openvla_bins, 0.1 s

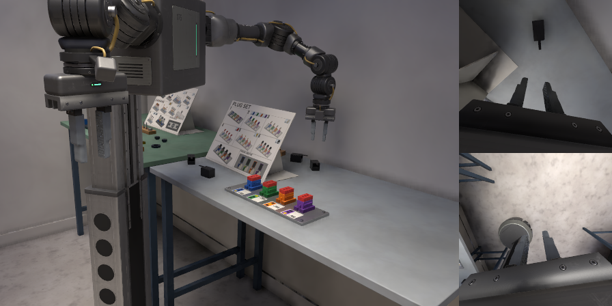R -214 -1 611, -2 96 27, -65 19 -73, 28. L 356 -62 1562, -3 97 26, 95 11 -31, 32. Base. Camera 503, 2 -97 -26

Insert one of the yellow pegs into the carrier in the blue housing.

128 128 128 128 128 128 66 123 126 150 129 119 125 75 128 128 128
